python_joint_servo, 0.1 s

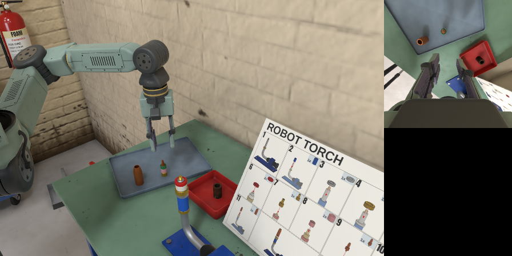R joints -43 104 75 121 70 95 65, 591 -137 171, 0 0 -100, 56 -83 0, 38. Torso joints 617. Base. Camera -3 -650 673, 71 49 -51, 53 -84 -7
arm.servo_j([-0.751, 1.818, 1.308, 2.116, 1.221, 1.657, 1.130])
arm.gripper.move(0.038)
torso.move(0.617)
base.move(0.000, 0.000, 0.000)

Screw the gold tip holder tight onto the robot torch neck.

arm.servo_j([-0.810, 1.793, 1.375, 2.095, 1.282, 1.624, 1.057])
